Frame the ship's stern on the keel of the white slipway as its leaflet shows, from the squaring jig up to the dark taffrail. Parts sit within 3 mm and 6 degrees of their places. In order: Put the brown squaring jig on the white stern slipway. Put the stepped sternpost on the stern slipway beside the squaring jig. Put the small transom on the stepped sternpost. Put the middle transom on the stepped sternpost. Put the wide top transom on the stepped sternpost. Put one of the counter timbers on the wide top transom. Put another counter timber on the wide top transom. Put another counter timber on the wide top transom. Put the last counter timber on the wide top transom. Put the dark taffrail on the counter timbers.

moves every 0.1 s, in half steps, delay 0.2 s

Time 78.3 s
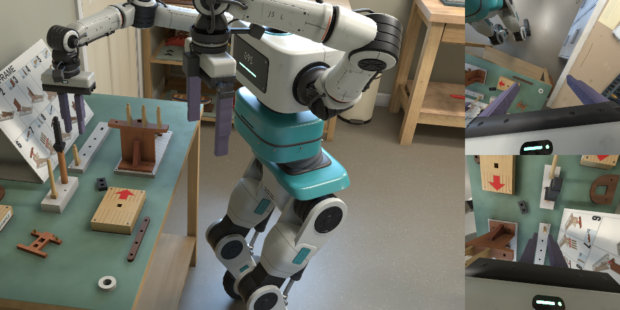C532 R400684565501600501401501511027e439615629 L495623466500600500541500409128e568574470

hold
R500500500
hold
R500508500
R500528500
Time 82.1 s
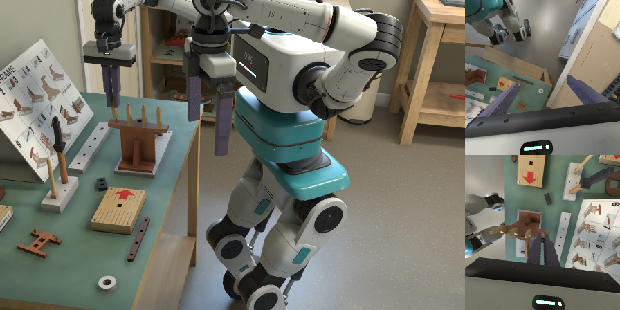C532 R426666575500600500401500512008e443604648 L495623466500600500541500409128e568574470

R500510498500498500500
R500510500
R500508500
R500508500
R500510500
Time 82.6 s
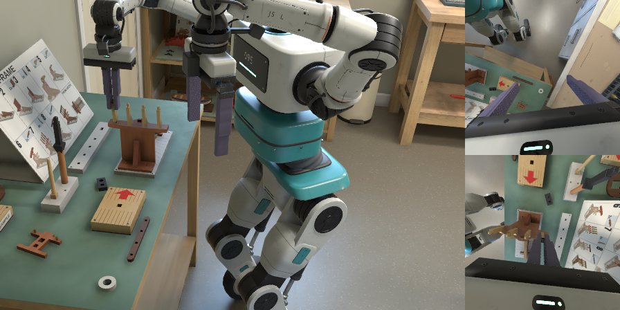C532 R426668575500600500401500511008e442605648 L495623466500600500541500409128e568574470

R500510500
R500508500
hold
hold
R500502502500500500516
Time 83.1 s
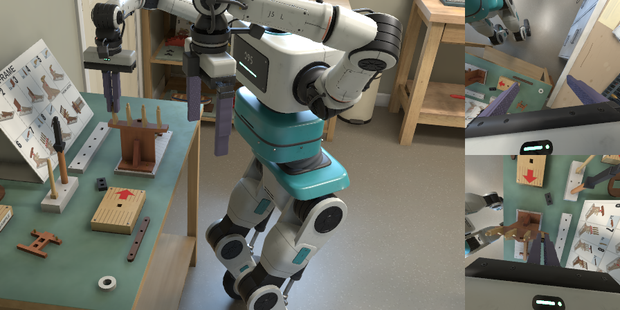C532 R426670575500600500401500511008e442606648 L495623466500600500541500409128e568574470

hold
hold
hold
R502492500
R502468500
R500442498
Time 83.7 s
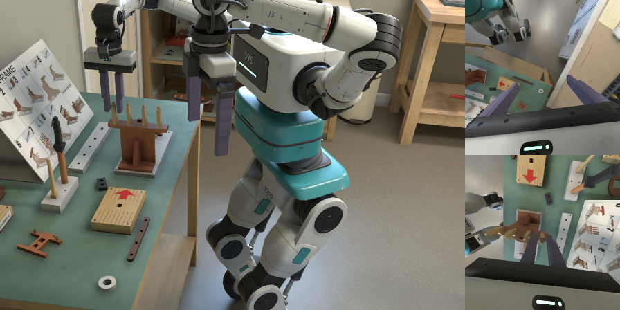C532 R426670575500600500401500511024e442606648 L495623466500600500541500409128e568574470

R501420496
R507426478498500500500
R519472440492500500500
R530522407490500500503
R535552392488502503500e493512432
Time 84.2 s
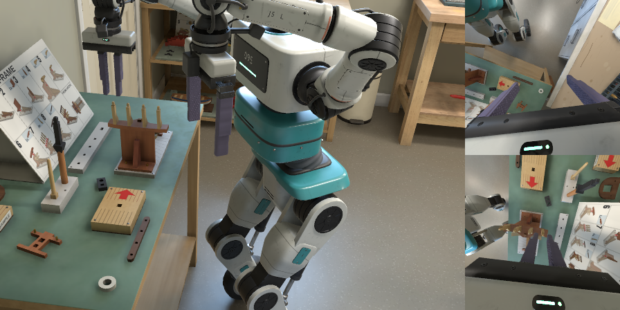C532 R427655573499600499401500511024e444600646 L495623466500600500541500409128e568574470

R538564387486502503504e495518431
R540568386484500502500e496526429
R538570387484500502500e500528426
R536568387484500502500e503534423
R538568387484500502503
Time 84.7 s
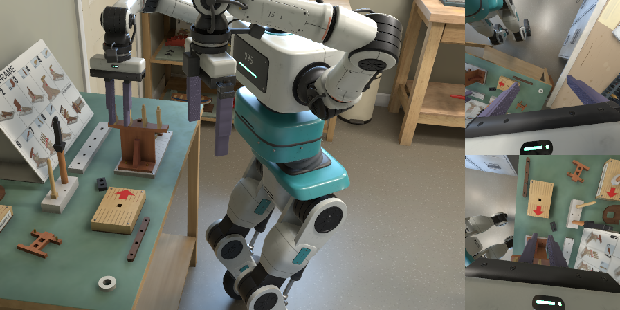C532 R438669542498599487401500511028e442605623 L495623466500600500541500409128e568574470

R538568387484502502500
R538568385484502502500
R536568385484500504500
R535566392486500503503
R533560400486500503500
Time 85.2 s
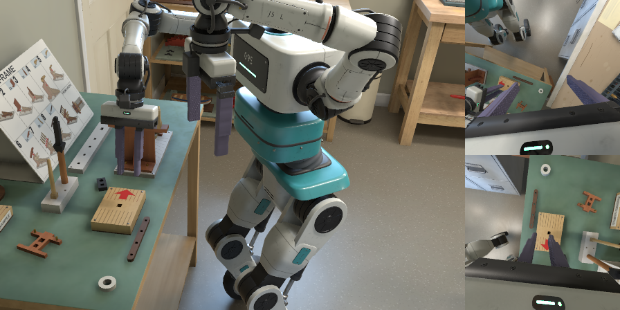C532 R448687511497597475401500512031e448617600 L495623466500600500541500409128e568574470

R525554421488500503500
R514546454492500502500
R504534481494500501500
hold
hold
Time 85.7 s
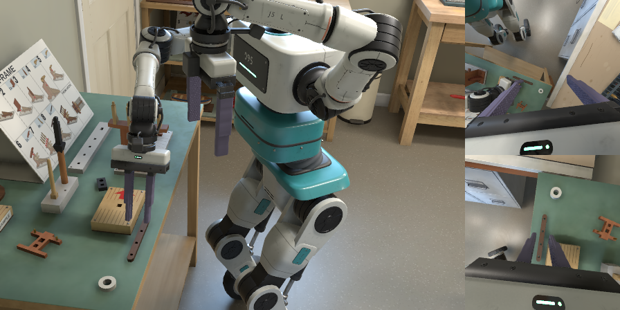C532 R455702491496594467401500512034e455627587 L495623465500600500541500409128e568574470

R498500500
hold
R500502500
hold
hold
hold
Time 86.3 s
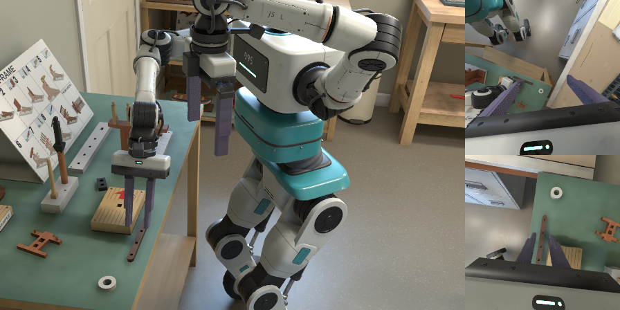C532 R455703491496594466401500512034e455627588 L495623466500600500541500409128e568574470

R500520498
R500538498
R500544498
R500540500500502500500
R500530500
R500520500500500500466
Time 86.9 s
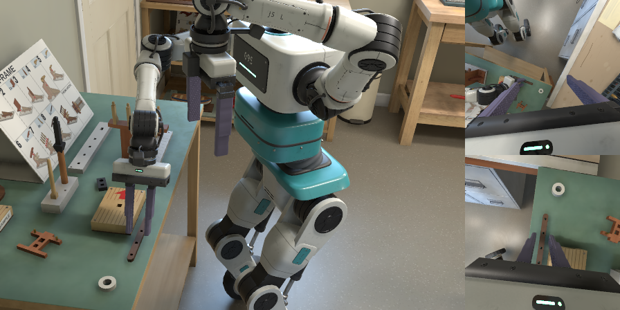C532 R455710490496594466401500512034e456631587 L495623466500600500541500409128e568574470

R498510500
hold
hold
hold
hold
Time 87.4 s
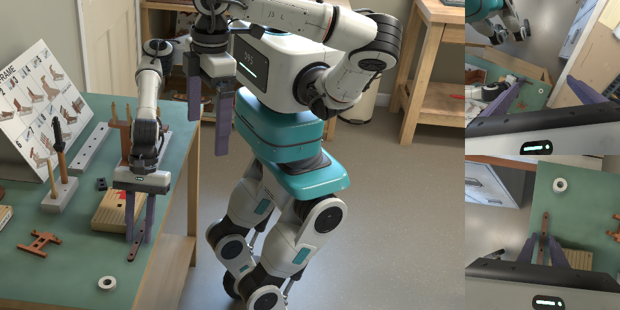C532 R455714490495594466401500512034e456633586 L495623466500600500541500409128e568574470

R500498502
R500478502
R497454507500504500500
R493434532500518500500
R489424560500534500500
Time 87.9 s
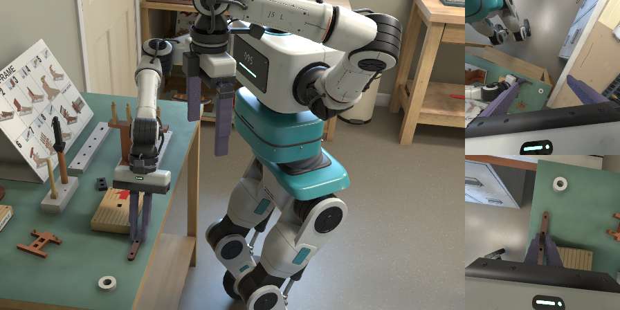C532 R455713490496594466401500512015e456633587 L495623466500600500541500409128e568574470

R483424588500548500500
R479430605502558498500e470416574
R476432614502562498500e477420579
R479432615502564500500
R479434617502564500500
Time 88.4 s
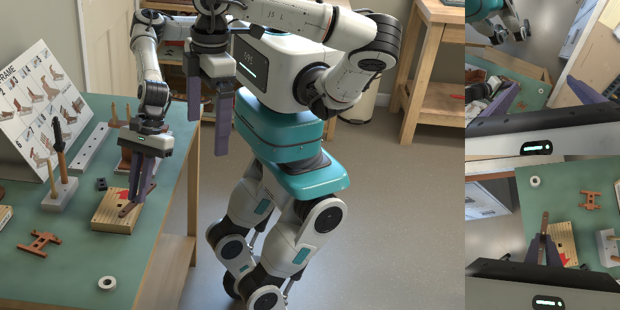C532 R451693508484594469411500545015e447614601 L495623466500600500541500409128e568574470

R479434617504564499500
R479432617504564499500
R479432617502564500500
R482432619502564500500e515450575
R483434617502562498500e519454574
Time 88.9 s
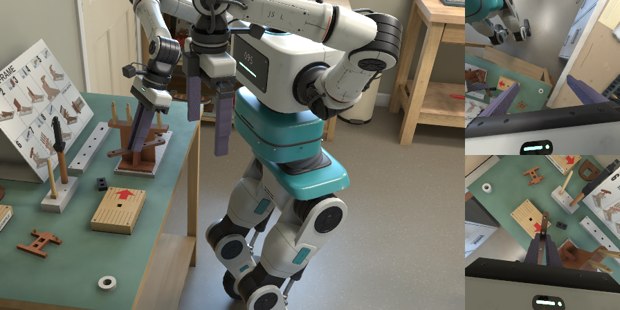C532 R445673543469594484457501590015e446595627 L495623466500600500541500409128e568574470

R485440606502558498500
R486452593504550499500
R491484561504532499500
R494512530502516500500
R496516511502508500500
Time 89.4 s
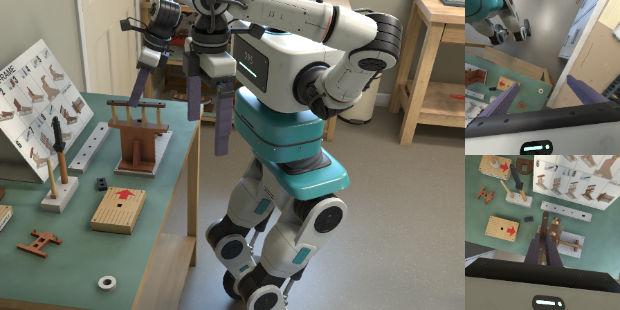C532 R441659569466594500503501600015e449588642 L495623466500600500541500409128e568574470

hold
hold
hold
hold
hold
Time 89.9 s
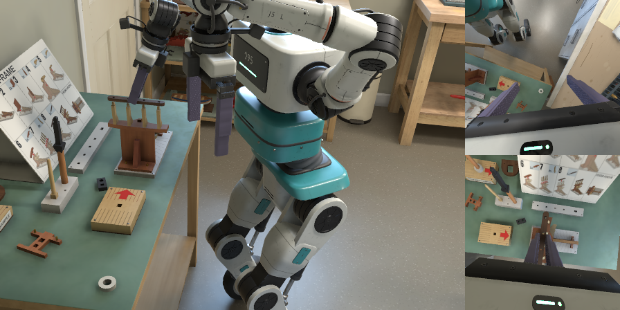C532 R440660573466594504511500599015e449588643 L495623466500600500541500409128e568574470

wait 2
R500502500
R498506500
R498508500500498502500
R498510500
R500510500
R500510500
R500510500
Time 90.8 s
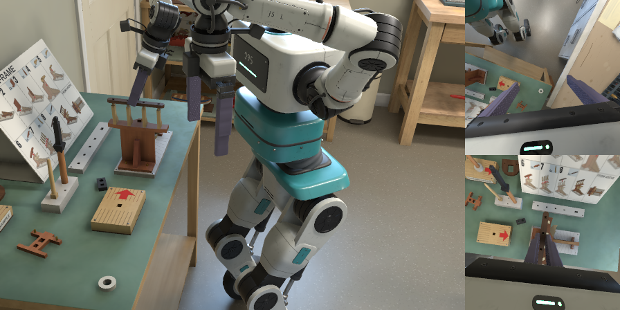C532 R440662573465594504510500599015e449589643 L495623466500600500541500409128e568574470

R500510500
R500508500
hold
hold
R500500500
hold
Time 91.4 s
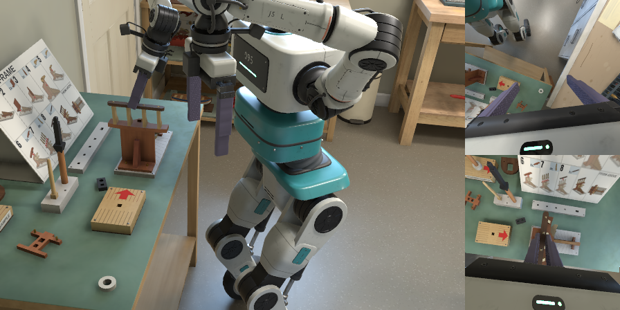C532 R440664573466594504510500599015e448590643 L495623466500600500541500409128e568574470

hold
hold
R500500500500500500516
hold
hold
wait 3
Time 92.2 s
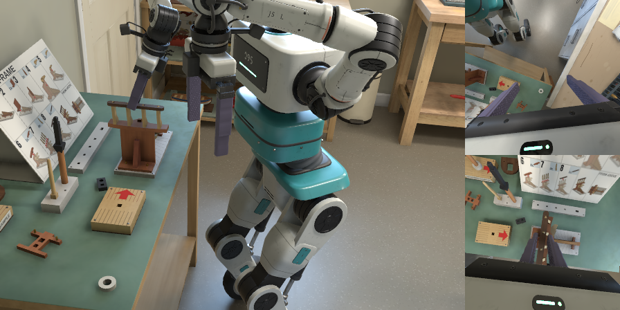C532 R440664573466594504510500599031e448590643 L495623466500600500541500409128e568574470

R500494500
R500476500
R500454502
R500434502
R500420500
R500414500
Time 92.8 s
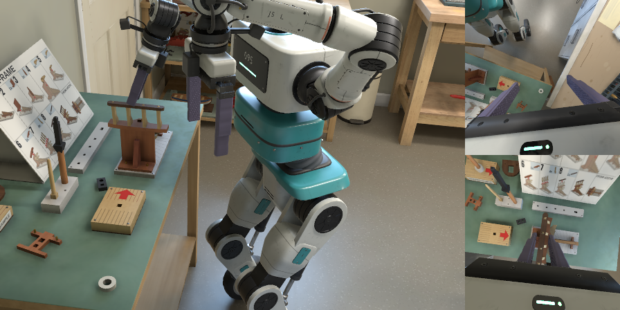C532 R440657573465594504510500599031e450587644 L495623466500600500541500409128e568574470

R500414500500500500540
R500420500500500500540
R500442500500500500540
R500486500500500500540
R500514498500500500540e502498500
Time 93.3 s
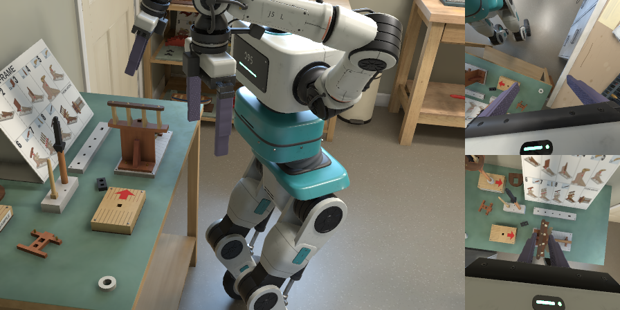C532 R440636573466594503510500599039e454581645 L495623466500600500541500409128e568574470

R498516500500500500540
R500504500500500500540
R500500500500500500531
hold
hold
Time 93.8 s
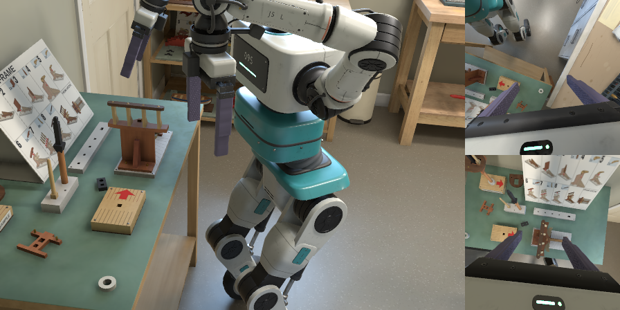C532 R440636573466594503510500599115e455580645 L495623466500600500541500409128e568574470

hold
hold
hold
hold
hold
